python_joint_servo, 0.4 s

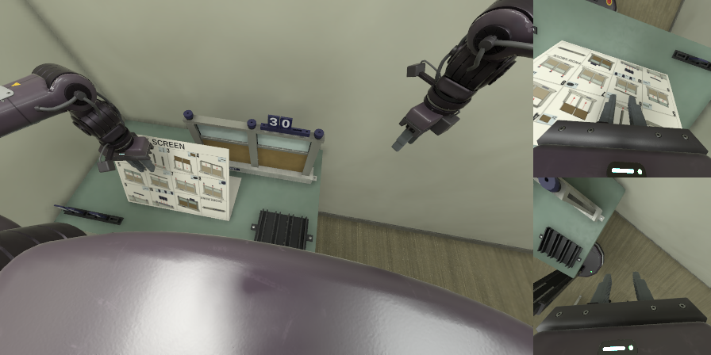R joints 124 45 -127 97 -76 22 97, 507 -270 358, 0 -1 -100, 65 -76 0, 38. L joints 117 88 -130 108 -78 -3 122, 369 443 231, 0 -1 -100, -21 98 0, 22. Torso joints 938. Base. Camera 120 14 770, 47 9 -88, 19 -98 0
right.servo_j([2.166, 0.779, -2.210, 1.695, -1.328, 0.379, 1.687])
right.gripper.move(0.038)
left.servo_j([2.049, 1.536, -2.271, 1.889, -1.354, -0.049, 2.126])
left.gripper.move(0.022)
torso.move(0.938)
base.move(0.000, 0.000, 0.000)

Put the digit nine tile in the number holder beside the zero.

right.servo_j([2.162, 0.777, -2.211, 1.693, -1.325, 0.377, 1.687])
left.servo_j([1.854, 1.681, -2.179, 1.674, -1.255, -0.062, 2.265])
torso.move(0.940)
